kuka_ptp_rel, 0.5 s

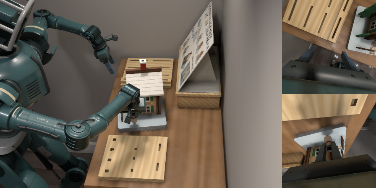R joints 76 10 -85 75 -89 67 -38, 479 90 91, -7 43 -90, -99 -16 0, 20. L joints 107 109 -116 131 -112 70 -144, 324 437 114, 34 6 -94, 17 -98 0, 84. Torso joints 391. Base. Camera 739 -1220 1202, -13 79 -60, 99 12 -6

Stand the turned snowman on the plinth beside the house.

R: PTP_REL {A1 0.25, A2 -4.54, A3 -0.34, A4 -4.27, A5 0.53, A6 1.13, A7 -0.22}
R: GRIP(0.0)
L: PTP_REL {A1 0.01, A2 -0.04, A3 0.02, A4 0.07, A5 -0.03, A6 0.07, A7 0.10}
